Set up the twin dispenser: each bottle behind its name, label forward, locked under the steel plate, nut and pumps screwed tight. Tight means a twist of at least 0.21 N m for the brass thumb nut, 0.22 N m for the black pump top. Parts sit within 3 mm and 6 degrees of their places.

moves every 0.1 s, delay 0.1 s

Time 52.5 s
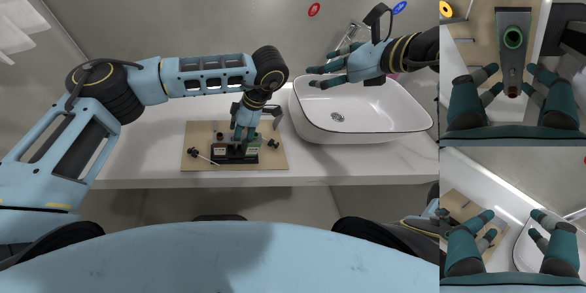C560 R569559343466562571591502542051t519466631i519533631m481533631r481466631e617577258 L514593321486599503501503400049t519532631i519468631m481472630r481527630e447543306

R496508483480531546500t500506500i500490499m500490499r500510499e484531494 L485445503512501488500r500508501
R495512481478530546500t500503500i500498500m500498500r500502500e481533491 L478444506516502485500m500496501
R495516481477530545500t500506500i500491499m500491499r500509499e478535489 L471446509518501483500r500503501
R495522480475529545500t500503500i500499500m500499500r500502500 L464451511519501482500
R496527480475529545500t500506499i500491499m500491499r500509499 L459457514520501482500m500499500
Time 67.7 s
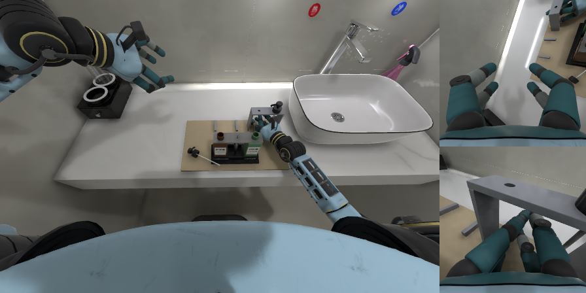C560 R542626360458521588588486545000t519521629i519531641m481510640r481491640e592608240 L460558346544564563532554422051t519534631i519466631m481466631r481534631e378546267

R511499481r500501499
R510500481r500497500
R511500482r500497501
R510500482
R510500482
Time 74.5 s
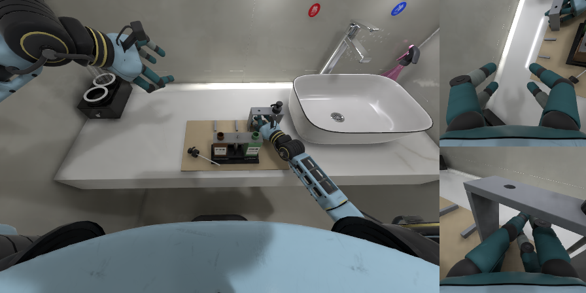C560 R540626362457521588588487546000t519520629i519531641m481510640r481489640e592608243 L460558346544564563532554422051t519534631i519466631m481466631r481534631e378546267

R505500491e501500491
R506500489e501500489
R508500486r500501499
R509500484r500503499
R510500482
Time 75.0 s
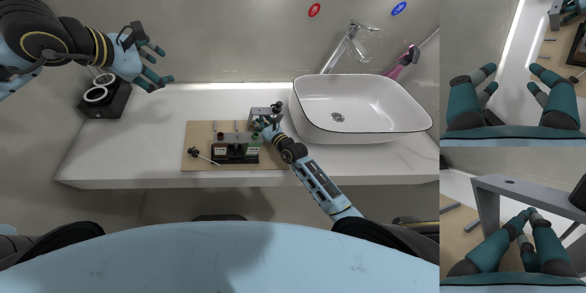C560 R543626358457521588588487546000t519520629i519531641m481510640r481491639e594607238 L460558346544564563532554422051t519534631i519466631m481466631r481534631e378546267

R510500482r500500501
R510500482r500500501
R510499482r500498501
R510499482
R510499482r500498500
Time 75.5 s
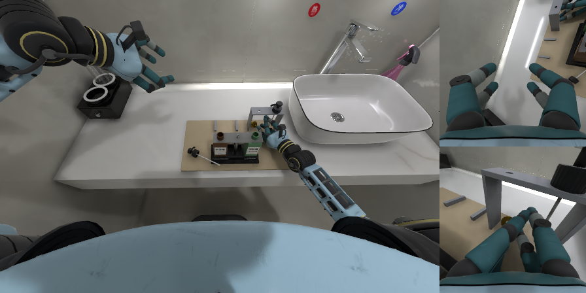C560 R548626349457521588588487546000t519520629i519531641m481510640r481491640e599603231 L460558346544564563532554422051t519534631i519466631m481466631r481534631e378546267

R510500482
R510500482
R510500482
R510500482
R510500483
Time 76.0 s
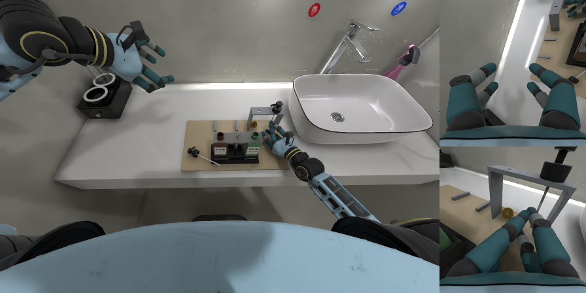C560 R552627342457521588588487546000t519520629i519531641m481510640r481490639e604597224 L460558346544564563532554422051t519534631i519466631m481466631r481534631e378546267

R508500484
R506500490
R502499495
R501496499
R500493499
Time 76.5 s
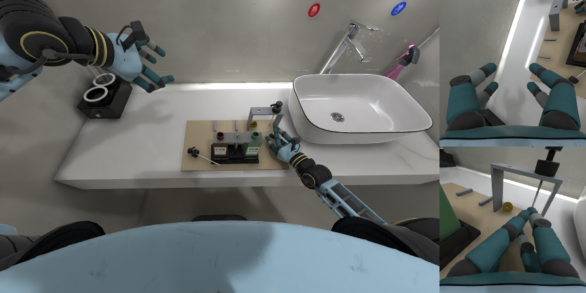C560 R554626338457521588588487546000t519520629i519531641m481510640r481490639e606594221 L460558346544564563532554422051t519534631i519466631m481466631r481534631e378546267

R500492499
R500492499
R500494499
hold
hold
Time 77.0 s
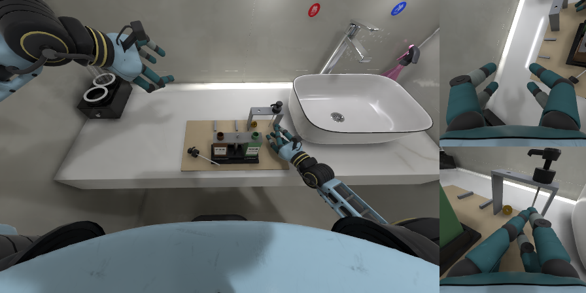C560 R554624338457521588588487546000t519520629i519531641m481510640r481490639e606594220 L460558346544564563532554422051t519534631i519466631m481466631r481534631e378546267

hold
R496500506
R492501513
R488502521
R486503525
R485503526
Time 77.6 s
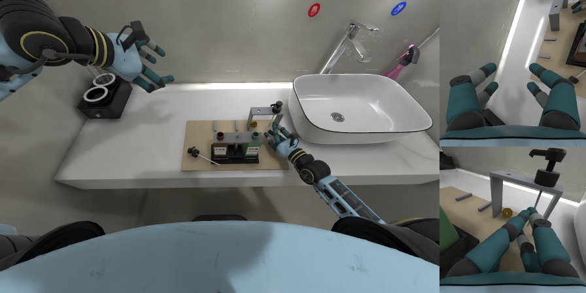C560 R552624343457521588588487546000t519520629i519531641m481510640r481490639e602599226 L460558346544564563532554422051t519534631i519466631m481466631r481534631e378546267

R486503525
R488502522
R491501518
R493500514
R495500510
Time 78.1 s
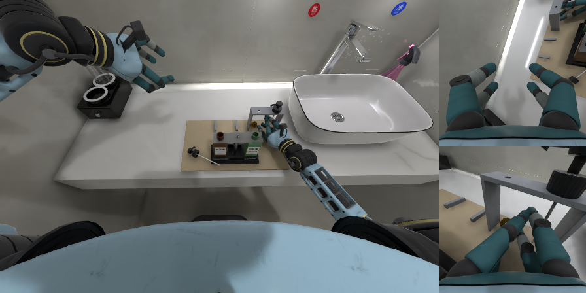C560 R546625353457521588588487546000t519520629i519531641m481510640r481490639e597605235 L460558346544564563532554422051t519534631i519466631m481466631r481534631e378546267

R495500507
R496500506
R496500505
R496499505
R496499504
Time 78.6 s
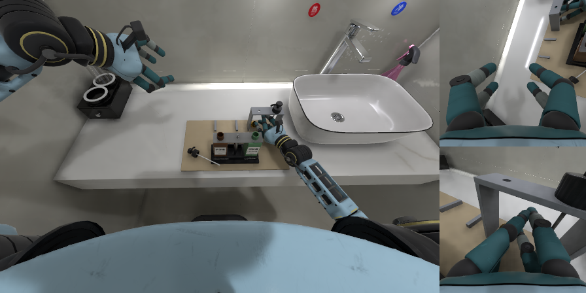C560 R544626357457521588588487546000t519520629i519531641m481510640r481490639e595606238 L460558346544564563532554422051t519534631i519466631m481466631r481534631e378546267

R496499504
hold
R499499500
R502499495
R505499490
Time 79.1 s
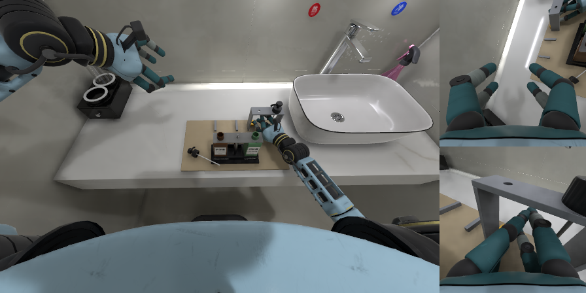C560 R543626358457521588588487546000t519520629i519531641m481510640r481490639e594607238 L460558346544564563532554422051t519534631i519466631m481466631r481534631e378546267

R507499486
R507500484
R503502485
R498504485
R494506487
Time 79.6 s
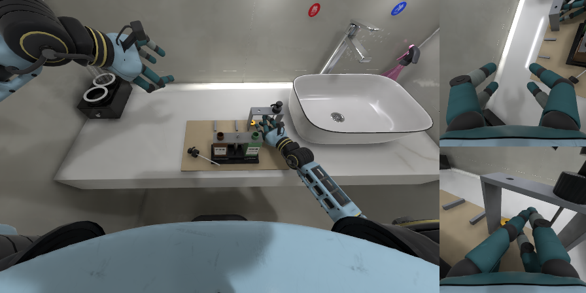C560 R545626353457521588588487546000t519520629i519531641m481510640r481490639e595605233 L460558346544564563532554422051t519534631i519466631m481466631r481534631e378546267

R493506489
R495505493
hold
hold
hold
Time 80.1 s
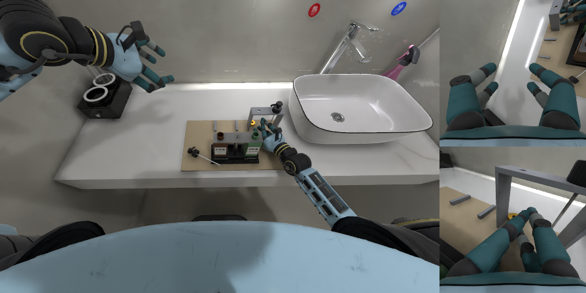C560 R543628349457521588588487546000t519520629i519531641m481510640r481490639e594606230 L460558346544564563532554422051t519534631i519466631m481466631r481534631e378546267

R500499499
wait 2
R499501504
R497503509
R496503512
R496502512
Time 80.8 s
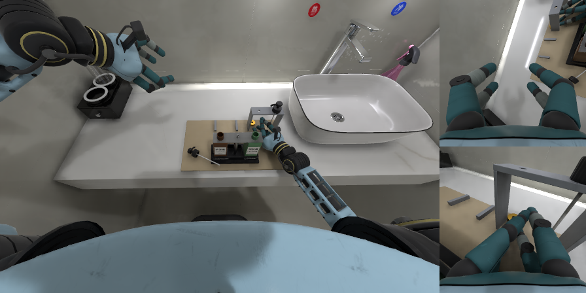C560 R542629353457521588588487546000t519520629i519531641m481510640r481490639e593607233 L460558346544564563532554422051t519534631i519466631m481466631r481534631e378546267

R497501510
R499500508
R500500507
R501500507
R501500507
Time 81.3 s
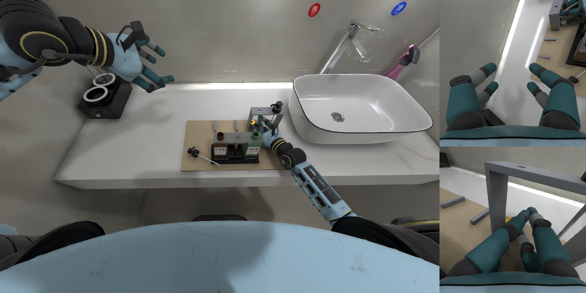C560 R541629356457521588588487546000t519520629i519531641m481510640r481489639e592608237 L460558346544564563532554422051t519534631i519466631m481466631r481534631e378546267

R501499507
R501499506
R501499506
hold
R501499501r500501500
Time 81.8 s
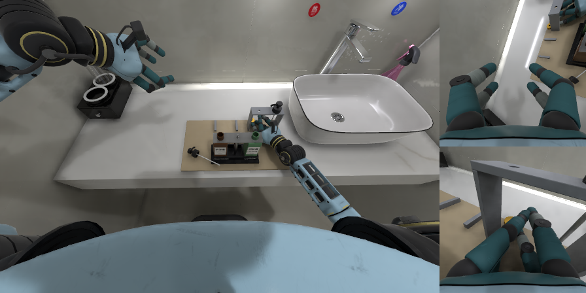C560 R542629359457521588588487546000t519520629i519531641m481510640r481489639e592608240 L460558346544564563532554422051t519534631i519466631m481466631r481534631e378546267

R503498495
R506496488
R509494479
R513492472
R517489464r500499500
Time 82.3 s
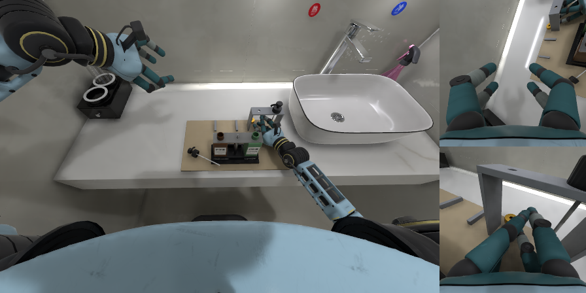C560 R544628353457521588588487546000t519520629i519531641m481510640r481490639e595606234 L460558346544564563532554422051t519534631i519466631m481466631r481534631e378546267

R520486459499501500500
R518479461494503499500
R514472468486505498500
R509466480478508497500e475512483
R506462488472511496500e475519511
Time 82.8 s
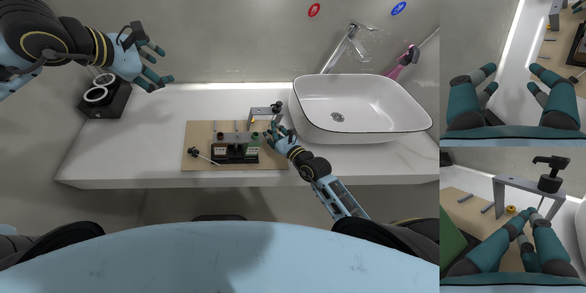C560 R551618339462535586590491543000t519520629i519531641m481510640r481489639e595602219 L460558346544564563532554422051t519534631i519466631m481466631r481534631e378546267

R504460494469513496500
R504459495468514496500
R503459495467513496500
R502460496467513495500e514487601
R498462501467512495500e517468608
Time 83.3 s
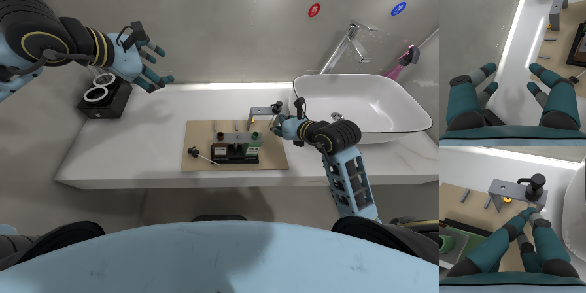C560 R552602336479573565596504527000t519520629i519531641m481510640r481489639e593607246 L460558346544564563532554422051t519534631i519466631m481466631r481534631e378546267

R493466508466513495500e511453606
R483470518466512495500e504437601
R474475527467512495500e497423591
R471481537468512495500e486419578
R472486543470512496500e472425564
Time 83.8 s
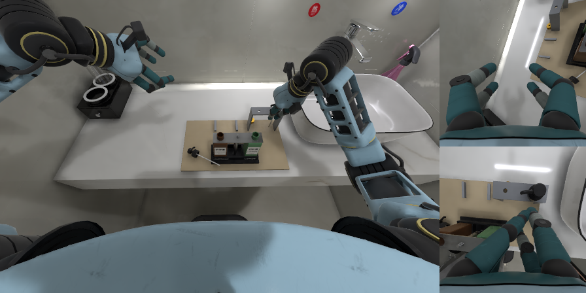C560 R543591345495598518600504504000t519520629i519531641m481510640r481489639e594580288 L460558346544564563532554422051t519534631i519466631m481466631r481534631e378546267

R480494548477510497500e466437548
R488502550484507498500e466447534
R496509552490505499500e464456525
R501513551493504499500e456466520
R503521541496503499500e459480513
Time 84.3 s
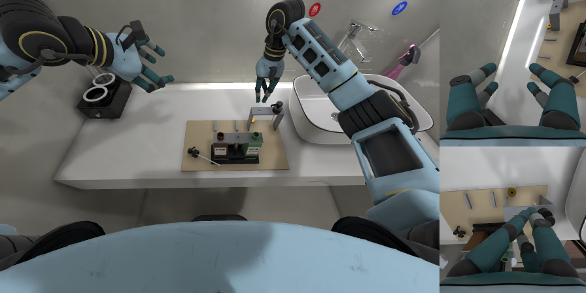C560 R539594367499600494600501494000t519521629i519531641m481510640r481489639e577557304 L460558345544564563532554422051t519534631i519466631m481466631r481534631e378546267

R502528529499502499500
R502529515
R501526505
R502517500
hold
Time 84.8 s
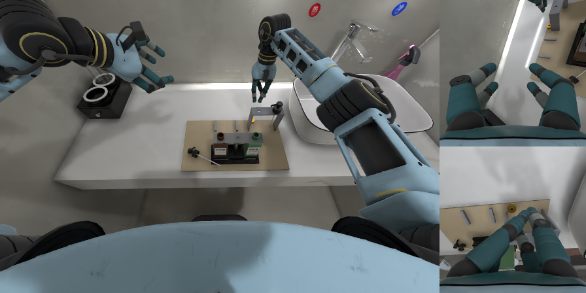C560 R539605372500600493600500493000t519520629i519531641m481510640r481489639e569557306 L460558345544564563532554422051t519534631i519466631m481466631r481534631e378546266

hold
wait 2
R500499498
Ri500480499m500502500
Rt500501500i500488500m500510501r500492501
Rt500474510i500507499m500525501r500474501
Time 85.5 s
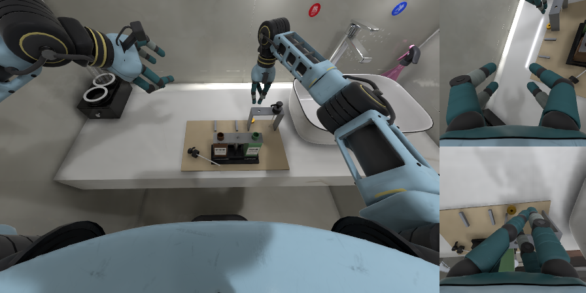C560 R539605372500600494600500493000t519517631i519529641m481516641r481485640e570558306 L460558345544564563532554422051t519534631i519466631m481466631r481534631e378546266

Rt500447511i500526494m500542496r500457496
Rt500424501i500535491m500544491r500460493
Rt500439493i500527492m500530492r500467491
Rt500467491i500514494m500516494r500481493
Rt500488495i500510495m500509496
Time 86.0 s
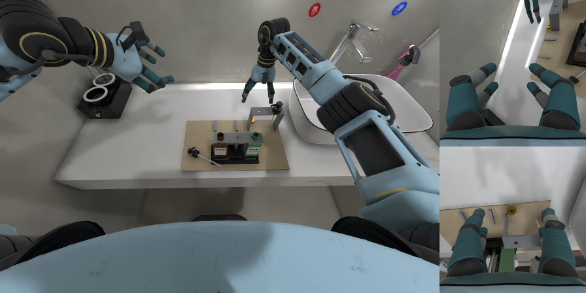C560 R539605372500600494600500493108t519438633i519562634m481560634r481438633e570558306 L460558345544564563532554422051t519534631i519466631m481466631r481534631e378546266

Rt500496498i500504497
R501501499t500504499i500496498m500498498r500504499
R501506498t500507500i500495500m500497500r500504500
R500512498t500504501i500493502m500494502r500507502
R499520497499500501500t500507499i500493499m500492499r500508499
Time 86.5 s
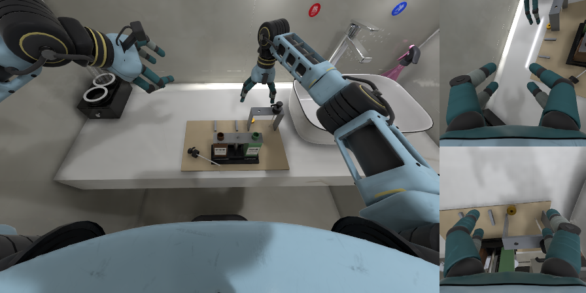C560 R539607372500600494600500493105t519440632i519561632m481561632r481439632e570559306 L460558345544564563532554422051t519534631i519466631m481466631r481534631e378546266

R499525497t500510499i500491499m500491499r500510499
R499529496t500509499i500492499m500492499r500508499
R499529496t500511499i500490499m500491499r500510499
R499526496t500512500i500489500m500490500r500511500
R500520497t500512500i500489500m500489500r500512500
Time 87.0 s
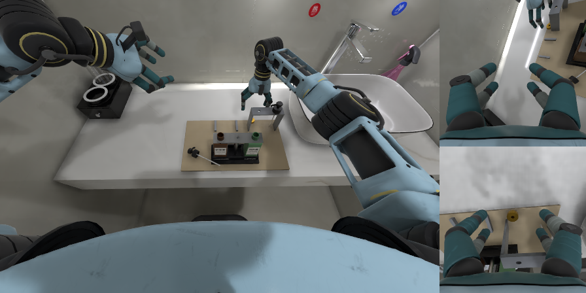C560 R538619371499600492600500493074t519456631i519547631m481547631r481454631e569564305 L460558345544564563532554422051t519534631i519466631m481466631r481534631e378546266

R500512497t500513500i500488500m500489500r500512500
Rt500512500i500489500m500489500r500512500
Rt500505500i500489500m500489500r500511500
Rt500504500i500495500m500494500r500505500
Rt500502500i500495500m500495500r500504500
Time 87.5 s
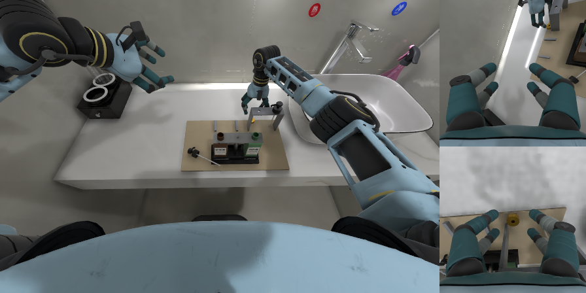C560 R538623371499600493600501493045t519471631i519532631m481532632r481470631e569565304 L460558345544564563532554422051t519534631i519466631m481466631r481534631e378546266

Rt500503499i500496499m500496499r500504499
Rt500506499i500490498m500491498r500510498
Rt500500501i500498500m500498500r500501500
Rt500498501
R501499499
R502499499m500501500
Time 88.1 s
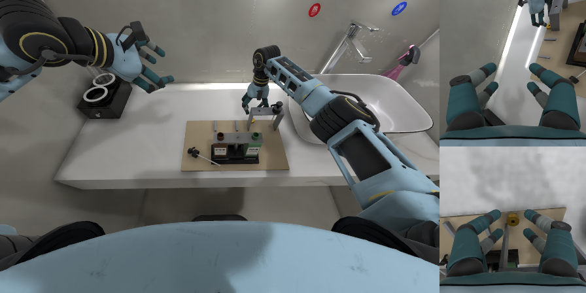C560 R538623371499600493600501493039t519472631i519527631m481528631r481473631e569565304 L460558345544564563532554422051t519534631i519466631m481466631r481534631e378546266

Ri500501500
hold
hold
R500507498500501500500
R500515497
R499521497
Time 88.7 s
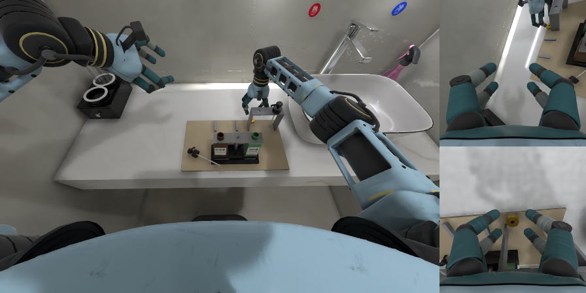C560 R538625371499600493600501492040t519472631i519528631m481528631r481473631e569566304 L460558345544564563532554422051t519534631i519466631m481466631r481534631e378546266

R500522497501500500500
R500520497
R501518497
R500512498
hold
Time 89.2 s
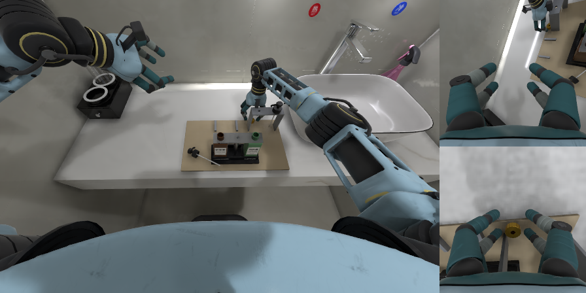C560 R538634370499600493600500492040t519472631i519528631m481528631r481473631e567569303 L460558345544564563532554422051t519534631i519466631m481466631r481534631e378546266

hold
Rt500506500i500494500m500494500r500506500
Rt500502500i500498500m500498500r500502500
Rt500506498i500492498m500492498r500508498
Rt500506500i500495500m500495500r500505500
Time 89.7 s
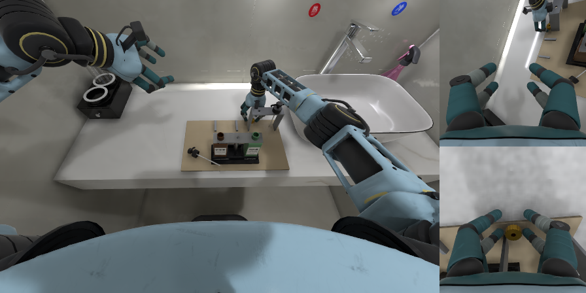C560 R538634371499600493600501492032t519476631i519524631m481524631r481476631e567569303 L460558345544564563532554422051t519534631i519466631m481466631r481534631e378546266

R501499498t500505500
Rt500503501i500497501m500502501r500498501
Rt500501500i500499500m500498500r500502500
Rt500504499i500493498m500492498r500509498
Rt500509497i500486495m500484495r500516495
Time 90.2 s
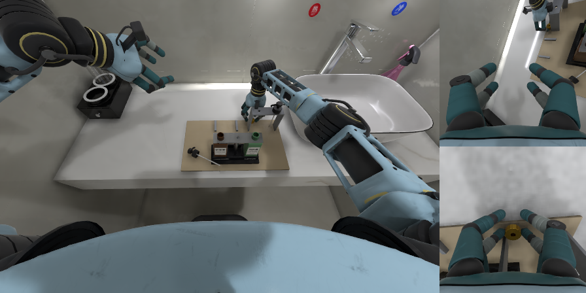C560 R538634370499600493600501492017t519483630i519516630m481521631r481480631e568570303 L460558345544564563532554422051t519534631i519466631m481466631r481534631e378546266

Rt500510496i500485494m500482494r500518494
Ri500490496m500483494r500516494
Rt500494503i500509504m500497500r500502500
R501498499i500511505m500496500r500503500
R501491499m500495500
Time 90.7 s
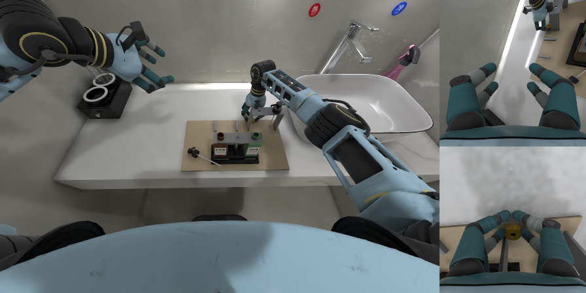C560 R538634370499600493600500492014t519484631i519514630m481521632r481480632e568569303 L460558345544564563532554422051t519534631i519466631m481466631r481534631e378546266

R501482500r500505500
R501470501t500499500m500493499r500506499
R501462501r500507499
R501457501m500492498r500507498
R501456501r500508498
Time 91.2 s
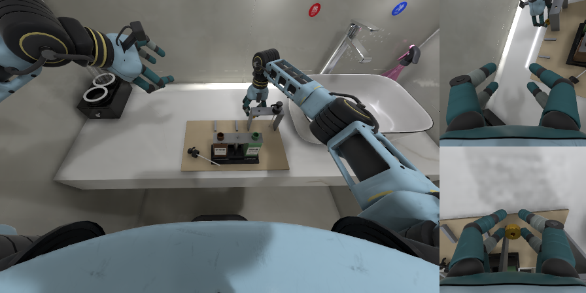C560 R538619371499600494600501492018t519483631i519516631m481520632r481479632e570565304 L460558345544564563532554422051t519534631i519466631m481466631r481534631e378546266

R501456502m500492497r500509497
R500457500m500491497
R495457490499498500500r500510497
R489460477499495500500m500490497r500510497
R482466463500494500500r500511496
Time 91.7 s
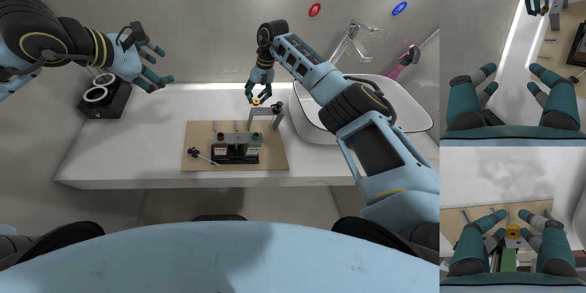C560 R537602369499600494600501494018t519483631i519516631m481520632r481480632e573557305 L460558345544564563532554422051t519534631i519466631m481466631r481534631e378546266

R477474451500493500500m500489496e525498494
R474482444499494500500m500488496r500511496e525491494
R472488441498494500500r500512496e523482494
R471492440498494500500m500487496e516483496
R471494440498494500500m500487495r500513495e511484497
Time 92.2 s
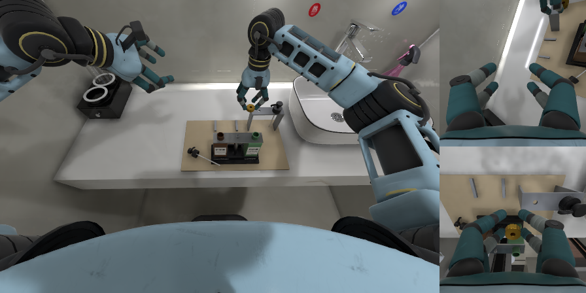C560 R525594347500600495600500504018t519483631i519516631m481520632r481480632e584553302 L460558346544564563532554422051t519534631i519466631m481466631r481534631e378546266

R473496442498494500500e504489499
R475499447498494500500m500486495r500514495e501492500
R482505461498494501500
R489511476m500485495r500515495
R496509489
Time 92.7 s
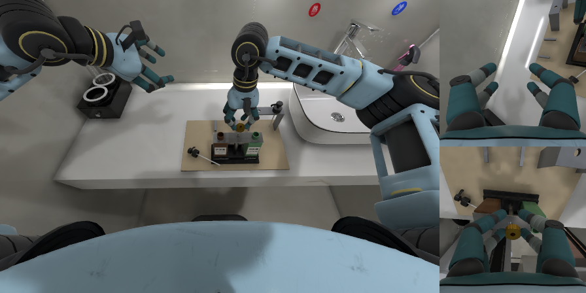C560 R515595327501600494599500513018t519483631i519516631m481520632r481480631e585550302 L460558346544564563532554422051t519534631i519466631m481466631r481534631e378546267

R499505496499499500500m500484494
Rr500516494
Rm500483494
Rr500517494
hold
Rm500482493r500518494
hold
R500502498m500481493r500519493
R500505499499500500500
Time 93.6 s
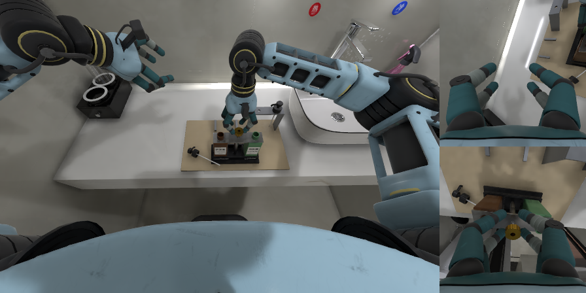C560 R515596326501600493599500513018t519483631i519516631m481519631r481481632e585551302 L460558346544564563532554422051t519534631i519466631m481466631r481534631e378546267

R500507499
R500507499498500499500m500480493r500520493
R501507499m500480492
R501507499m500479492r500521492
R501505499
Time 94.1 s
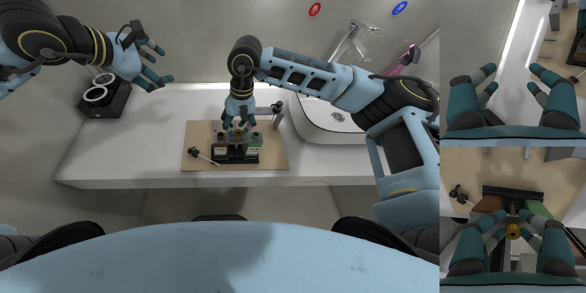C560 R514599326502600491599499513018t519483631i519516631m481519632r481481632e584552302 L460558346544564563532554422051t519534631i519466631m481466631r481534631e378546267

hold
Rm500478491
Rr500522491
Rm500477491
Rt500494500i500507500m500483492r500516492
Rt500489500i500512500m500489494r500510494
Rm500490494r500508494
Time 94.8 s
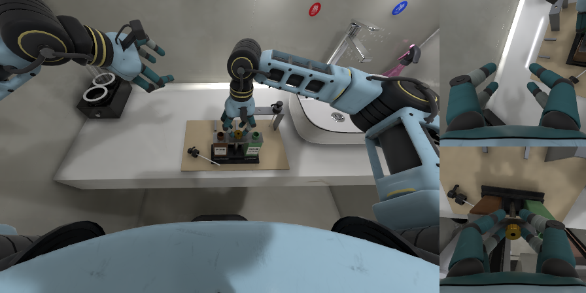C560 R515600326502600491599499513029t519477631i519522631m481520631r481481630e584552302 L460558346544564563532554422051t519534631i519466631m481466631r481534631e378546267

Ri500506500m500492495r500507495
Rm500493496r500506497
Rm500495497r500505498
R500497499m500496498r500503499
R500492499m500497499r500502499
R500486500500499500500t500501500i500499500m500498501r500501501
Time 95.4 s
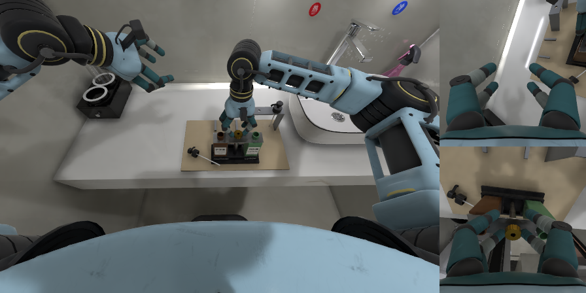C560 R514599326502600491599499513040t519472631i519528631m481521629r481480629e584552302 L460558346544564563532554422051t519534631i519466631m481466631r481534631e378546267

R501481498501494501500t500505499i500494499m500497500r500503500
R501481495503487501500t500507499i500490498m500494500r500506500
R503487489505476502500t500508498i500489497m500493499r500507499
R503494484506467503500t500503501i500498501m500503502r500497502
R503505485505470503500t500502500i500498500m500500501r500500501
